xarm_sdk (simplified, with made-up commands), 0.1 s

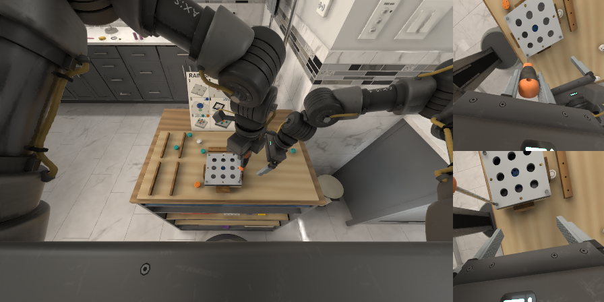R 448 -129 131, 1 42 -91, 100 -1 0, 110. L 378 -54 253, 0 0 -100, 74 -67 0, 33. Base. Head 0 54. Camera 122 0 647, 58 0 -81, 0 -100 0
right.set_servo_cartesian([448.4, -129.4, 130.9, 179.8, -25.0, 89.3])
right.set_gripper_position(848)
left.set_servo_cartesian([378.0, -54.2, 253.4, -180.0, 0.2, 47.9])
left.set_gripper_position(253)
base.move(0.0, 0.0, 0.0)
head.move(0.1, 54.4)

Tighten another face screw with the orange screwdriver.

right.set_servo_cartesian([448.8, -129.1, 130.4, 179.9, -25.0, 89.3])
left.set_servo_cartesian([378.5, -54.1, 253.2, -179.9, 0.3, 47.9])
left.set_gripper_position(0)
